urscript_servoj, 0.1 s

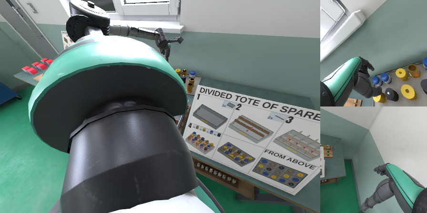R joints 10 124 32 102 117 -79 28, 417 -310 527, 1 0 -100, 100 0 1, 96, tips 15 -12 123, 21 106 124, 4 106 125, -13 107 122, -28 104 102. L joints 49 109 -71 84 62 -35 64, 336 776 168, 8 14 -99, -49 -86 -17, 37, tips 15 -11 124, 15 -82 125, 6 -44 75, -10 -40 66, -21 -39 60. Torso joints 281. Base. Head 71 48. Camera 62 74 532, 15 63 -76, 94 -33 -8
servoj([0.1717, 2.1622, 0.5524, 1.7869, 2.0351, -1.3828, 0.4884]) # right
rq_move(0) # right
set_thumb([0.015, -0.012, 0.123]) # right
set_index([0.021, 0.106, 0.124]) # right
set_middle([0.004, 0.106, 0.125]) # right
set_ring([-0.013, 0.107, 0.122]) # right
set_little([-0.028, 0.104, 0.102]) # right
servoj([0.8560, 1.9101, -1.2318, 1.4700, 1.0895, -0.6116, 1.1242]) # left
rq_move(158) # left
set_thumb([0.015, -0.011, 0.124]) # left
set_index([0.015, -0.082, 0.125]) # left
set_middle([0.006, -0.044, 0.075]) # left
set_ring([-0.010, -0.040, 0.066]) # left
set_little([-0.021, -0.039, 0.060]) # left
set_torso([0.281])
set_base([0.000, 0.000, 0.0000])
set_head([1.2340, 0.8439])

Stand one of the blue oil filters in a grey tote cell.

servoj([0.8399, 1.7921, -1.2114, 1.2550, 1.0718, -0.6736, 1.1665]) # left
set_thumb([0.016, -0.011, 0.124]) # left
set_middle([0.006, -0.044, 0.074]) # left
set_ring([-0.010, -0.041, 0.066]) # left
set_little([-0.021, -0.039, 0.059]) # left
